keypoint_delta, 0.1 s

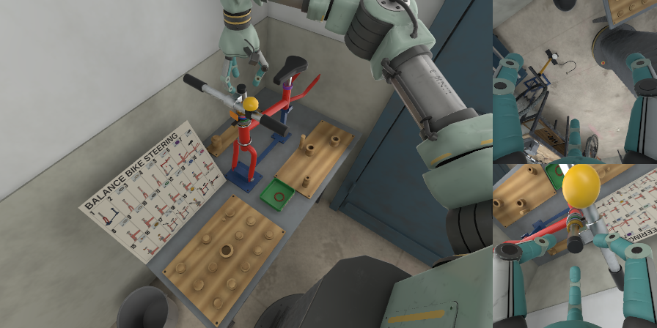R -28 429 565, 0 100 0, -99 0 13, 59, tips 0 -38 146, 33 18 146, -32 19 146. L -305 303 -157, 0 100 0, 57 0 82, 142, tips 0 82 147, 71 -41 147, -71 -41 147. Base. Camera 897, -3 82 57, 100 3 0

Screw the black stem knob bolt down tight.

R504466497505500500496501501t500498500i500500500m498501500 L500500500 B500500500
